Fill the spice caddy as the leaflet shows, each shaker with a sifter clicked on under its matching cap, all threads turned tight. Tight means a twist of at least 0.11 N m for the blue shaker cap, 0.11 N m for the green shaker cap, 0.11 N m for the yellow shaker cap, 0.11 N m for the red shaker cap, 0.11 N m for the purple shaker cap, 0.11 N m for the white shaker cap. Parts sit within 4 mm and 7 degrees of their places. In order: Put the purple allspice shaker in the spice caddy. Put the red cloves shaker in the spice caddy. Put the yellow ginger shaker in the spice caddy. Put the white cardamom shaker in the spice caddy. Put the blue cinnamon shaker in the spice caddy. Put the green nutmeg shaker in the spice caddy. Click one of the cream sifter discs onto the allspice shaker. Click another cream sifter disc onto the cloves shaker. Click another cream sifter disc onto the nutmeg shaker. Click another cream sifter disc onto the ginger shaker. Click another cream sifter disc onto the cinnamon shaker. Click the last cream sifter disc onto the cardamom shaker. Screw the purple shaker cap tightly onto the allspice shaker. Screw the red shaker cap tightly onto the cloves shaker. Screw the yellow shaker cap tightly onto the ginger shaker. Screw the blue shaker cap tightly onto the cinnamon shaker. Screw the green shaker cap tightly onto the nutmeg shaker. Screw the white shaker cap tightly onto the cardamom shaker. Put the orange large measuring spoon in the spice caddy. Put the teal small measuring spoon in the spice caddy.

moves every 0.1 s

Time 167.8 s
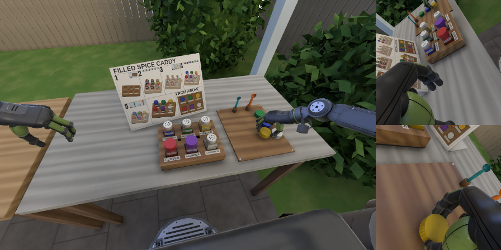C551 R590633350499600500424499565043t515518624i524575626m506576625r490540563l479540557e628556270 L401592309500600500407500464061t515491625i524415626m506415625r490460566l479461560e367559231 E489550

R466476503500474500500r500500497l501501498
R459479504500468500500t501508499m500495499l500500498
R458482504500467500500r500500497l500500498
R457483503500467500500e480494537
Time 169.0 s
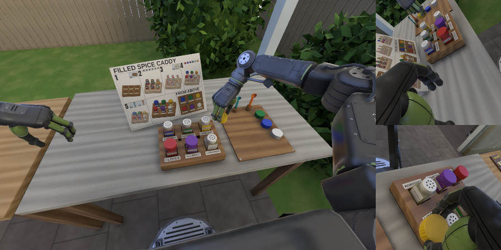C551 R535613355500600499428499431043t515517624i524574626m506576625r490542556l478542551e593551313 L401592308500600500407500464061t515491625i524415626m506415625r490460566l479461560e367558230 E489550

R457488503500468500500e441497525
R463492503500474500500
R471494502500481500500
R484497500501490500500
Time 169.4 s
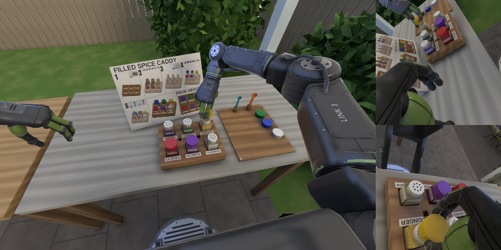C551 R520609356500600499456499410043t515517624i524574626m506576625r490543556l478542551e571550321 L401592308500600500407500464061t515491625i524415626m506415625r490460566l479461560e368558230 E489550

R496499499
R502499499500500501500
hold
R501500499500500500500
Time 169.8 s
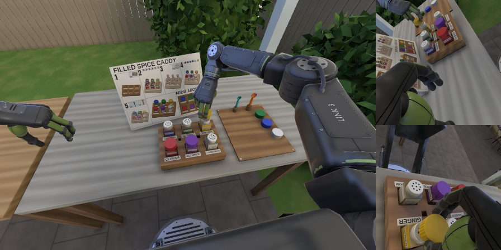C551 R519609357499600499457499410043t515517624i524574626m506576625r490543556l478542551e569550321 L401592308500600500407500464061t515491625i524415626m506415625r490460566l479461560e367558230 E489550

R501501499
R503505499
R505511498
R505514498
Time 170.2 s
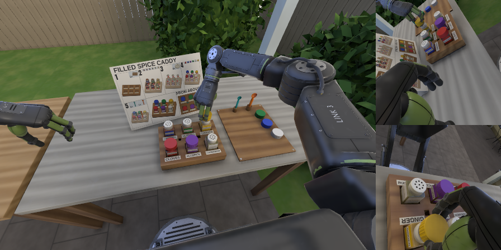C551 R521613356500600499457499410043t515517624i524574626m506576625r490543556l478542551e570552321 L401592308500600500407500464061t515491625i524415626m506415625r490460566l479461560e368558230 E489550

R503514499501500500500
R501514499
R501513499
R501507499
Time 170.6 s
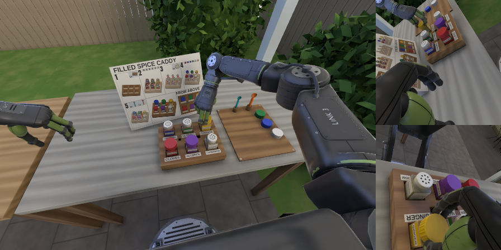C551 R521619356500600500457500410043t516518624i524574626m506576625r490543556l478542551e569555322 L401592308500600500407500464061t515491625i524415626m506415625r490460566l479461560e368558230 E489550

R501502499500502500500
R501501499500512500500e509498498
R501502499500525500500
R501502499501538500500
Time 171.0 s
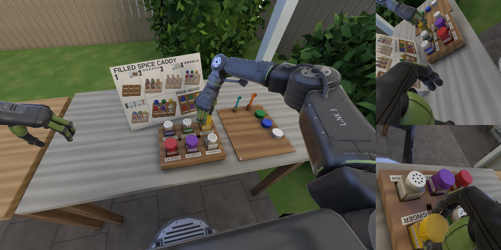C551 R521619356501600500436500423043t516517624i524574626m506575625r490543556l478542551e574555321 L401592309500600500407500464061t515491625i524415626m506415625r490460566l479461560e368558231 E489550

R500502499501546500500e543494486
R500501499500550500500
R500501499500550500500e538487481
R500502499500549500500
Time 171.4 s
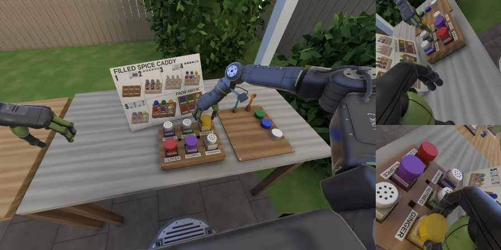C551 R520620357501600500401501484043t516517624i524574626m506575625r490543556l478542551e591552314 L401593309500600500407500464061t515491625i524415626m506415625r490460566l479461560e367558231 E489550

R500501500501547500500
R500501500501539501500e513477489
R501501500501531501500
R501501500500527500500
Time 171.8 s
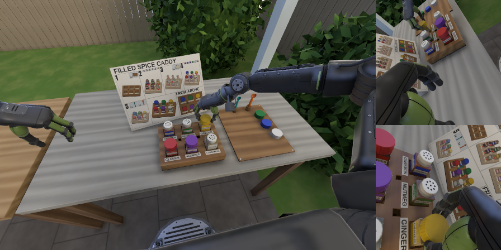C551 R519620357500600500407500538043t516517624i524574626m506575625r490543556l478542551e598542309 L401592309500600500407500464061t515491625i524415626m506415625r490460566l479461560e367558231 E489550

R501501500500525500500e483462501
R501501500500523500500e479463502
R502501499500521499500i499496499m500497500e484478502
R502501499500519499500e496496501
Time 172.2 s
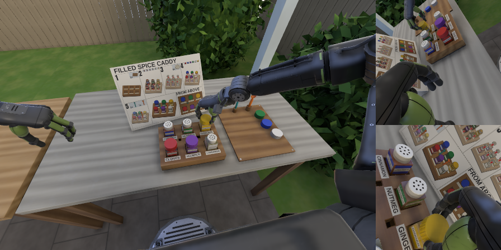C551 R519620357501600500424501565043t515517624i524573625m506575625r490543556l478542551e592529309 L401592309500600500407500464061t515491625i524415626m506415625r490460566l479461560e368558231 E489550

R502501499500519500500e505511501
R502501500501519500500e509519501
R501501500501525499500e509528503
R502501500500537499500
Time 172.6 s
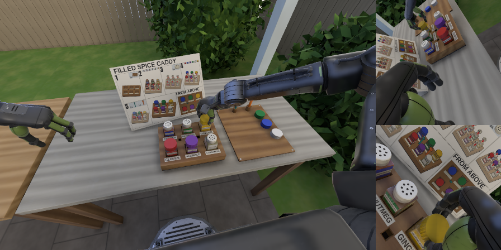C551 R519620357501600500450501587043t515517624i523574625m506575625r490543556l478542551e595536309 L401592309500600500407500464061t515491625i524415626m506415625r490460566l479461560e367558231 E489550

R502501501500547500500
R502501501501551500500
R502501501501551499500
R503500501501551499500e457505519
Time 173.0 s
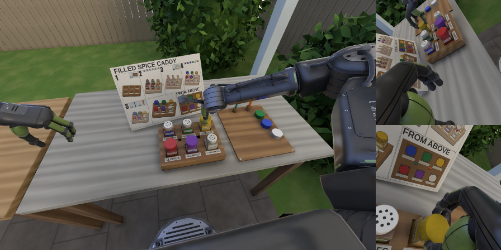C551 R519620358500600500521501598043t515517624i523574625m506575625r490543556l478542551e586542316 L401593309500600500407500464061t515491625i524415626m506415625r490460566l479461560e368558231 E489550

R503500501501549499500
R503500501501545499500
R503500500500534499500e472505508
R502500499500518499500
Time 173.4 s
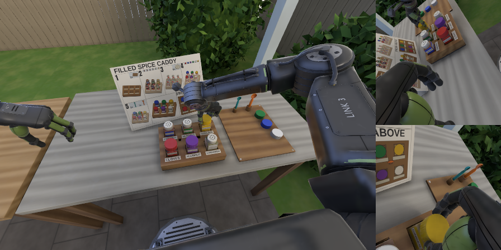C551 R520620358500600500570500572043t515517624i523573625m506575625r490543556l478542551e572543320 L401592309500600500407500464061t515491625i524415626m506415625r490460566l479461560e368558231 E489550

hold
hold
Rt503509499
Rt501505500i500498500m500498500
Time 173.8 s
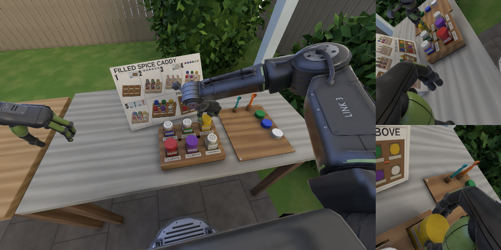C551 R520620358500600500571500570043t515517624i523573625m506575625r490543556l478542551e570543321 L401592309500600500407500464061t515491625i524415626m506415625r490460566l479461560e368558231 E489550

R502499500t500501500i500499500m500499500
Rt499498500i500502500m500502500
Rt499496500i500504500m500504500
R502498499500497500500t500492500i500510500m500510500r500499502l500499501
R501498499500489500500t500492500m500508500r500500504l500499504
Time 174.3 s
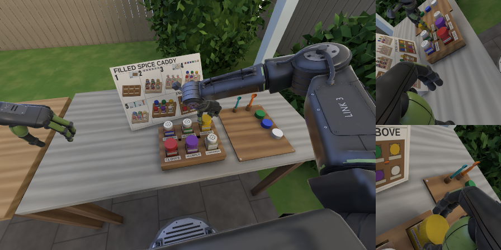C551 R520620358500600500570500571052t515512624i524578625m506580626r490543556l478541551e571543321 L401592309500600500407500464061t515491625i524415626m506415625r490460566l479461560e368558231 E489550

R501499499500477500500t500496500r500499503l500499503
R501500498500462500500m500501500r500498506l501499505
R501499498499451501500t500501500r500499504l500500503e538494486
R501499498499447501500t500501500r500500504l500500503
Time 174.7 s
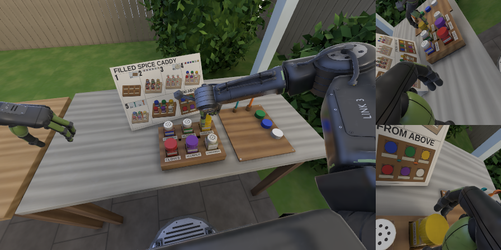C551 R520620357501600499526500597061t515508624i524584625m506585626r490541562l478540556e583541317 L401592308500600500407500464061t515491625i524415626m506415625r490460566l479461560e368558230 E489550

R501499498500447501500r500500502l500500502e538496481
R501499498500449501500r500500502
R500499498500454501500e521492486
R501499499500464501500r500500502l501500501
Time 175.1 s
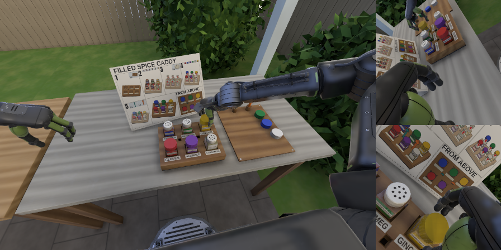C551 R520621357501600500454501589061t515509624i524584625m506584626r490541565l478540558e595539310 L401592309500600500407500464061t515491625i524415626m506415625r490460566l479461560e367558231 E489550

R501498500500473501500r500499501e501487496
R501499499499476501500
R501498499500477500500l500499501e499495499
R501498500500477500500e506511499
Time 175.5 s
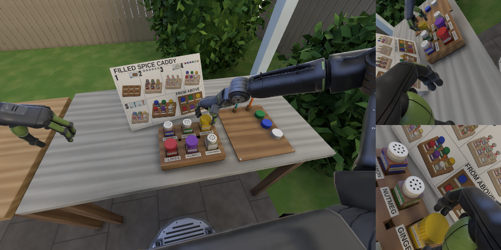C551 R520620357501600500424501565061t515509624i524584625m506584626r490540566l479540559e596535308 L401592309500600500407500464061t515491625i524415626m506415625r490460566l479461560e368558231 E489550

R501499499500476500500e511526499
R501500499500475501500e510534500
R501500499500475501500e506534501
R501499498500472500500e502534502
